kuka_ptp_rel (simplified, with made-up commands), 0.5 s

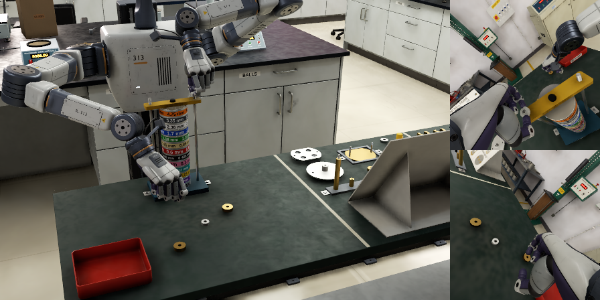R joints 97 34 -108 92 76 -40 30, 630 -75 97, 3 2 -100, 80 60 3, 19, tips 17 24 106, 17 71 108, 6 44 75, -10 40 66, -21 39 59. L joints 133 33 -101 131 88 -82 99, 410 67 295, 4 0 -100, -100 -2 -4, 8, tips 18 -30 106, 18 -61 108, 6 -44 68, -10 -42 60, -21 -40 55. Torso joints 598. Base. Camera 1772 -300 800, -85 29 -43, 32 95 -1

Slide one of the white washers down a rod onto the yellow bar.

R: PTP_REL {A1 -4.71, A2 -12.87, A3 0.43, A4 -5.41, A5 -13.01, A6 -3.89, A7 19.68}
R: GRIP(19.3)
L: PTP_REL {A1 -0.50, A2 -0.31, A3 -1.24, A4 0.83, A5 -1.45, A6 0.80, A7 1.27}
L: GRIP(5.5)
SET_torso({t1 1.3})
